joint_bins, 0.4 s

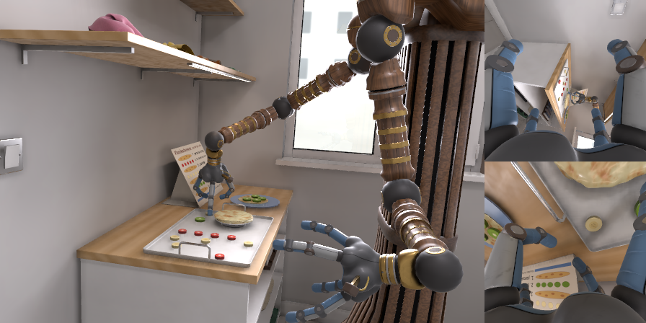R joints 40 63 -109 87 50 -85 49, 673 -252 68, 6 -31 -95, 98 17 0, 49, tips 0 -34 164, 146 0 157, 0 35 164, -146 0 158. L joints 25 -14 64 96 88 -107 131, 239 561 143, 92 -31 -25, 39 62 67, 195, tips 0 110 179, 110 0 179, 0 -110 179, -110 0 179. Torso joints 519. Base. Camera 213 1417 512, 20 -97 -16, -98 -21 5

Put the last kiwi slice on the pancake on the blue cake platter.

135 140 132 149 146 140 85 65 128 128 128 128 128 128 128 128 128 128 128 128 128 128 128 129 128 128 129 255 128 128 128 128 128 128 128 128 128 128 128 128 127 128 128 128
